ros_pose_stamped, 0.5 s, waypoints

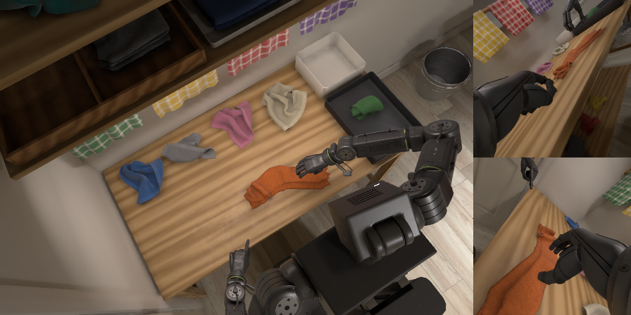R 382 -133 906, 8 17 -98, 30 94 18, 48, tips 13 9 104, 17 70 106, 3 70 105, -11 70 102, -23 72 92. L 259 232 871, 29 -20 -93, -76 54 -36, 0, tips 28 -65 79, 24 -89 104, 5 -34 54, -8 -32 49, -19 -32 46. Base. Camera 57 228 2288, 36 -11 -93, -51 -85 -10
right_pose: {position: {x: 0.3822, y: -0.1329, z: 0.9060}, orientation: {x: 0.154, y: 0.984, z: 0.090, w: 0.027}}
right_gripper: {position: 0.0479}
right_thumb: {thumb_x: 0.0129, thumb_y: 0.0094, thumb_z: 0.1044}
right_index: {index_x: 0.0174, index_y: 0.0699, index_z: 0.1058}
right_middle: {middle_x: 0.0033, middle_y: 0.0699, middle_z: 0.1055}
right_ring: {ring_x: -0.0107, ring_y: 0.0699, ring_z: 0.1024}
right_little: {little_x: -0.0233, little_y: 0.0721, little_z: 0.0920}
left_pose: {position: {x: 0.2595, y: 0.2320, z: 0.8705}, orientation: {x: -0.453, y: 0.873, z: -0.161, w: 0.085}}
left_gripper: {position: 0.0000}
left_thumb: {thumb_x: 0.0276, thumb_y: -0.0652, thumb_z: 0.0790}
left_index: {index_x: 0.0236, index_y: -0.0891, index_z: 0.1042}
left_middle: {middle_x: 0.0049, middle_y: -0.0337, middle_z: 0.0541}
left_ring: {ring_x: -0.0082, ring_y: -0.0318, ring_z: 0.0493}
left_little: {little_x: -0.0187, little_y: -0.0317, little_z: 0.0455}
base: {forward: 0.0000, left: 0.0000, turn_left: 0.000}

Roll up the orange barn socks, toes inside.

right_pose: {position: {x: 0.3496, y: -0.2297, z: 0.8826}, orientation: {x: 0.263, y: 0.956, z: 0.125, w: 0.038}}
right_thumb: {thumb_x: 0.0130, thumb_y: 0.0098, thumb_z: 0.1044}
right_index: {index_x: 0.0175, index_y: 0.0697, index_z: 0.1058}
right_ring: {ring_x: -0.0107, ring_y: 0.0706, ring_z: 0.1024}
right_little: {little_x: -0.0232, little_y: 0.0720, little_z: 0.0920}
left_pose: {position: {x: 0.2594, y: 0.2320, z: 0.8705}, orientation: {x: -0.453, y: 0.873, z: -0.161, w: 0.085}}
left_index: {index_x: 0.0241, index_y: -0.0920, index_z: 0.1019}
left_middle: {middle_x: 0.0049, middle_y: -0.0337, middle_z: 0.0540}
left_ring: {ring_x: -0.0082, ring_y: -0.0317, ring_z: 0.0494}
left_little: {little_x: -0.0186, little_y: -0.0317, little_z: 0.0455}
base: {forward: -0.0001, left: -0.0001, turn_left: 0.000}
